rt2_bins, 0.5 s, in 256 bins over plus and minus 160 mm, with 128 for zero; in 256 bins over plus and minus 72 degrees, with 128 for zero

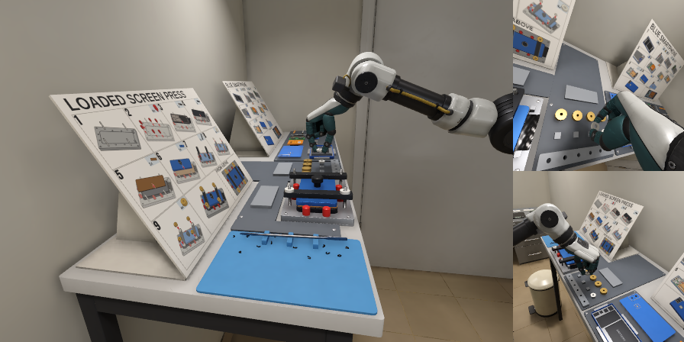R 582 -557 66, 1 -1 -100, 78 -62 2, 4, tips 15 32 124, 16 58 125, 7 45 63, -10 41 56, -22 42 51. Base. Camera 719 171 240, 5 -95 -31, -100 -4 -6

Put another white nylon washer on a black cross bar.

0 172 201 137 128 128 128 255 129 128 128 128 128 128 128 128 128 128 129 127 128 128 128 128 128 128
